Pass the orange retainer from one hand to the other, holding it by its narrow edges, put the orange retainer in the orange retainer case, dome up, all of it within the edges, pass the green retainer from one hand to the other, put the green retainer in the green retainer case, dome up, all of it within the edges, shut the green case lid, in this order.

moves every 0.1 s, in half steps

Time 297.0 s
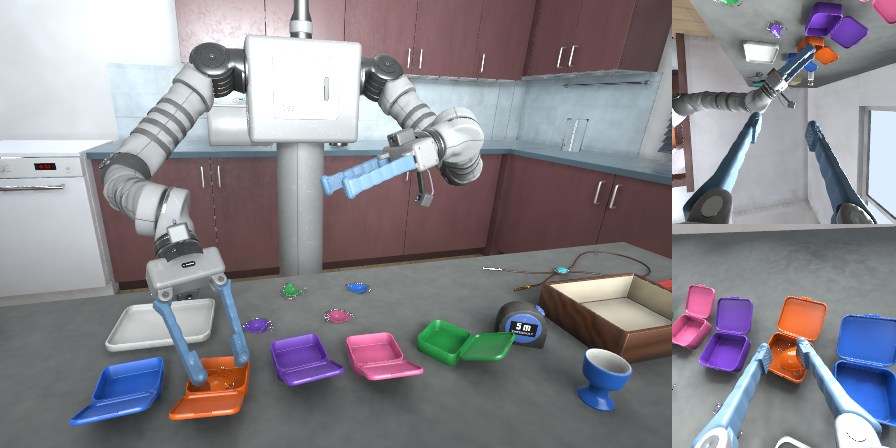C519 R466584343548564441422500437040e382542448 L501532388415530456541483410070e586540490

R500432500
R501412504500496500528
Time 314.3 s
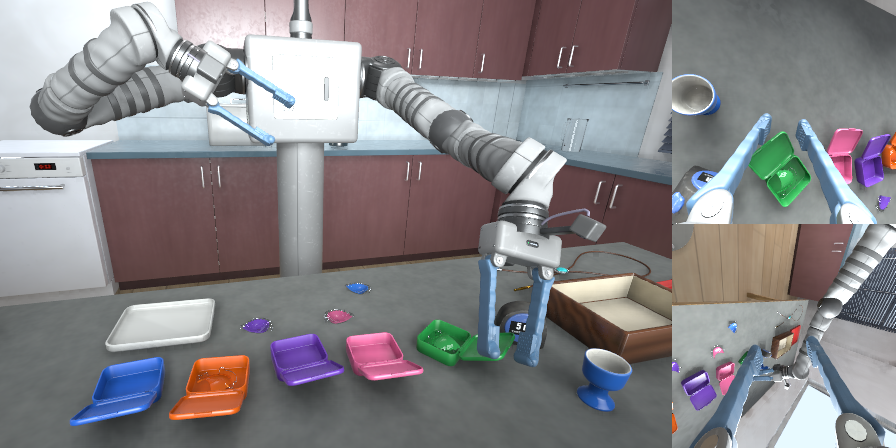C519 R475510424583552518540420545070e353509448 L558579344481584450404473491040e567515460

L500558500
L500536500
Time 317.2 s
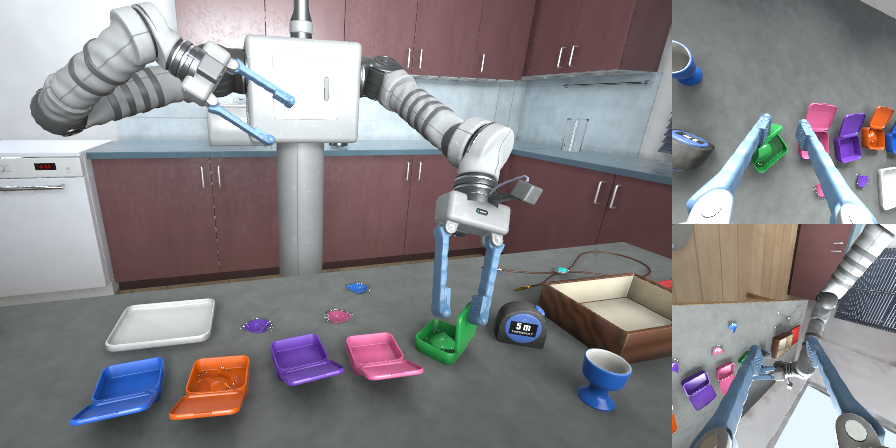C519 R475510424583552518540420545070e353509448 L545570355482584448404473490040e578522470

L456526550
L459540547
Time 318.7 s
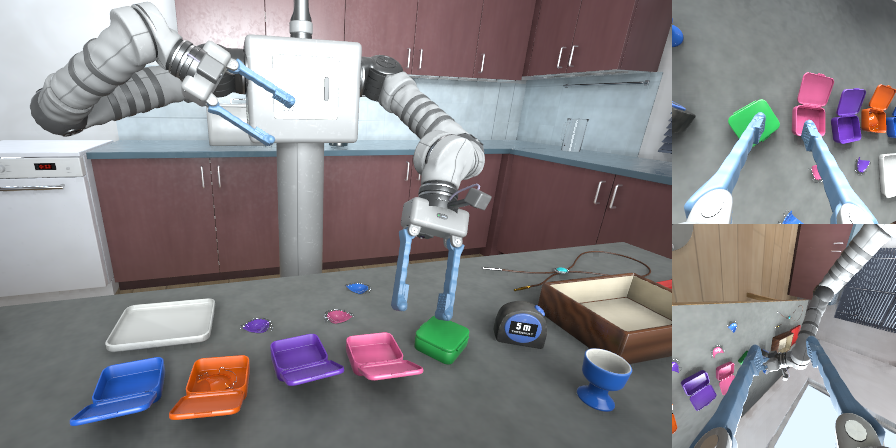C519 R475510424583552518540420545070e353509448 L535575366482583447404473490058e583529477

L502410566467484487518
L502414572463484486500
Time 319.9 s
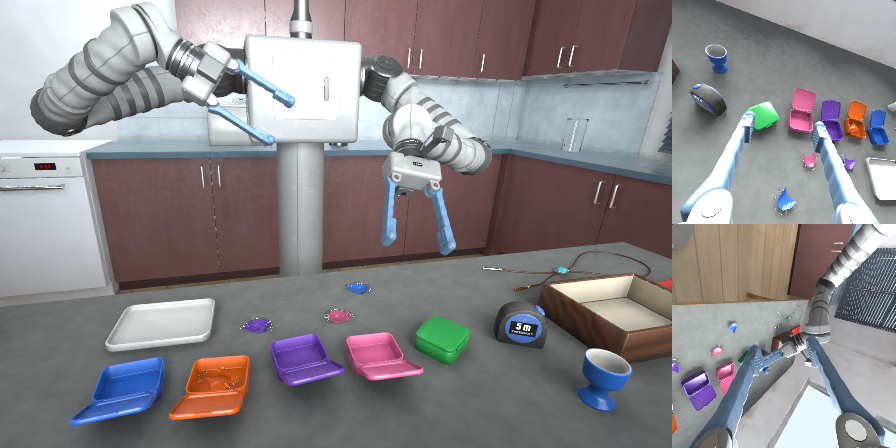C519 R475510424583552518540420545070e353509448 L536554383499566425403480483090e593532490

hold
hold
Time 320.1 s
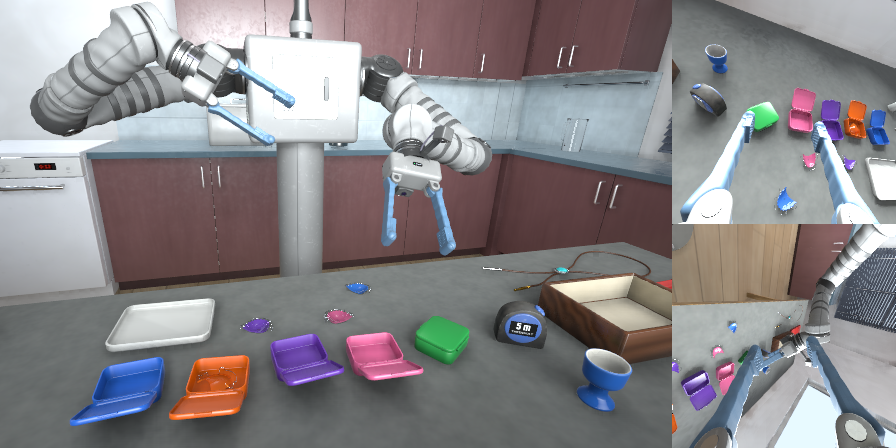C519 R475510424583552518540420545070e353509448 L536554382499566425403480483090e593532490

hold
hold
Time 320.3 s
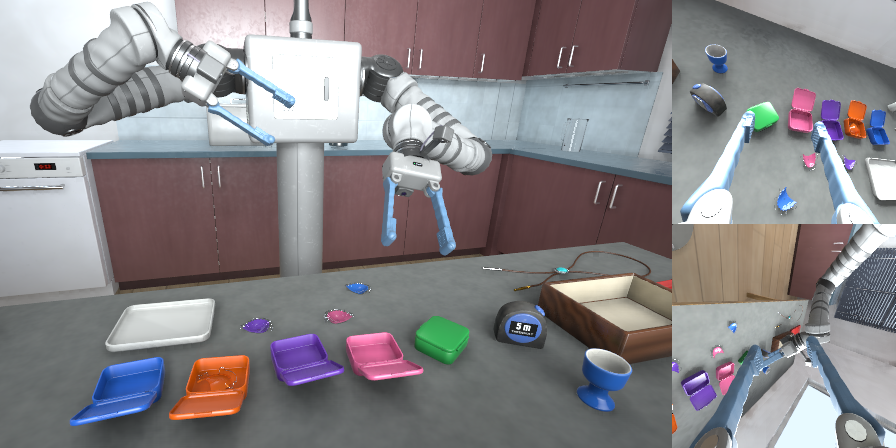C519 R475510424583552518540420545070e353509448 L536554382499566425403480483090e593532490

done
